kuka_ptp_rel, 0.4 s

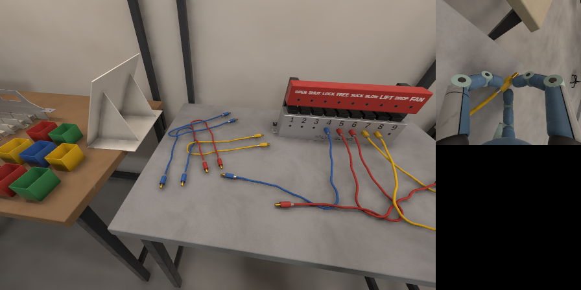R joints 48 18 92 -34 51 148, 295 -505 894, -26 -57 -78, -95 -1 32, 17, tips 0 -17 132, 14 8 132, -14 8 132. Torso joints 66. Base. Camera 92 222 1318, 75 11 -66, 14 -99 0

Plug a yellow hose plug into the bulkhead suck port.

PTP_REL {A1 -0.06, A2 -0.39, A3 0.40, A4 0.00, A5 -0.31, A6 -0.34}
GRIP(0.3)
SET_thumb({thumb_x 0.0, thumb_y 3.4, thumb_z -2.0})
SET_index({index_x -3.9, index_y -3.2, index_z -2.8})
SET_middle({middle_x 4.9, middle_y -2.8, middle_z -2.8})
